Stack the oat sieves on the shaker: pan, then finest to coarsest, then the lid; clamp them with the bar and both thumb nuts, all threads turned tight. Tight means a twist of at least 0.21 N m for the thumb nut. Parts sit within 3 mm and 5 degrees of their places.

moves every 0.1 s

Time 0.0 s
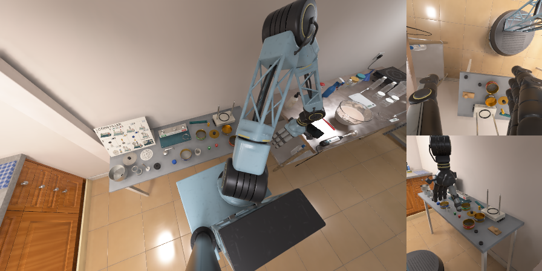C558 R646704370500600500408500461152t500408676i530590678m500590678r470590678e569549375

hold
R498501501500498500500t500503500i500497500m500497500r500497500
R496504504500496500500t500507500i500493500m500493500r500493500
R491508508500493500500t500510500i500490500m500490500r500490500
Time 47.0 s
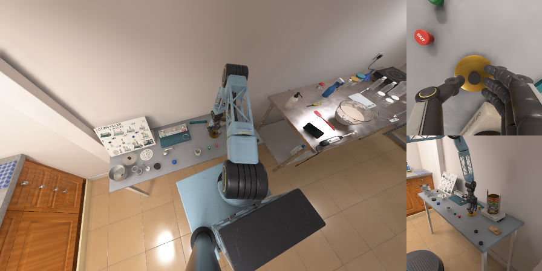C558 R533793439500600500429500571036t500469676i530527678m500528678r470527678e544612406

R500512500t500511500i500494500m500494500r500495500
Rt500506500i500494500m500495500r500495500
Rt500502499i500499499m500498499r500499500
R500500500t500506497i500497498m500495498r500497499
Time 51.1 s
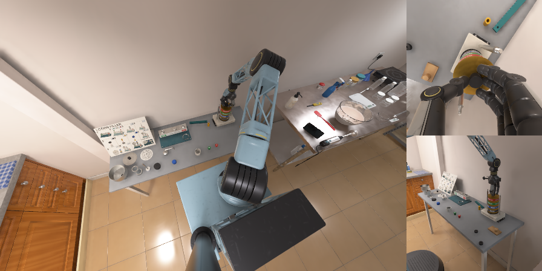C558 R561741485494600506429492570026t500478675i530514676m500527679r470515676e575593397

R501504500
hold
hold
Rt500508498m500483494
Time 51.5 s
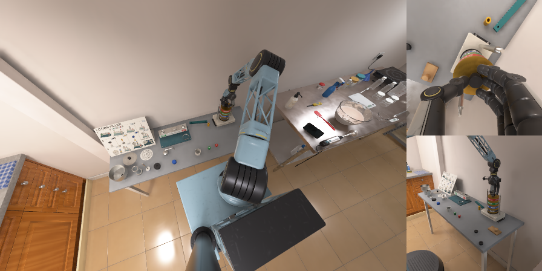C558 R561742485494600506429492570026t500478675i530514676m500527679r470515676e575594397

Rt500506499m500487496
R500499500t500502500m500496499
Rt500500499m500501500
R500498500t500500499i500501500r500501500
R500496500t500499499i500502500m500501500r500502500
R500490500t500499500
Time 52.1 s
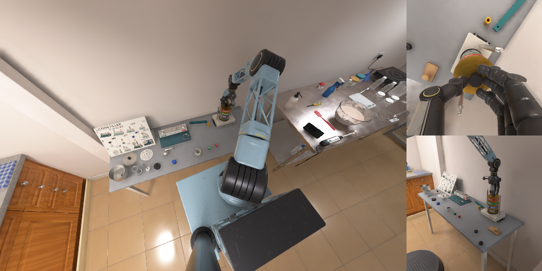C558 R561741485494600506429492570030t500476675i530515676m500529679r470516676e575593397

R499483501499499500500t500497500i500504500m500502500r500504500
R497477506499496499500t500493500i500510501m500505499r500510501e500491497
R493475511499491499500t500489501i500515502m500508499r500514502
R486479514499485499500t500487501i500517502m500509499r500516502
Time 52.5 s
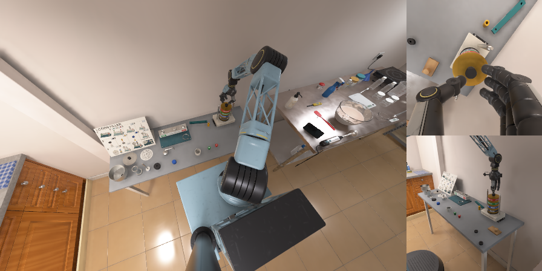C558 R559732488495600504423493564043t500469675i530526677m500534678r470527677e575590396

R478484514499479499500i500514501r500513501
R473491511500475499500m500503500
R471496506500474499500m500499500
R472501501500474499500t500498500m500499500
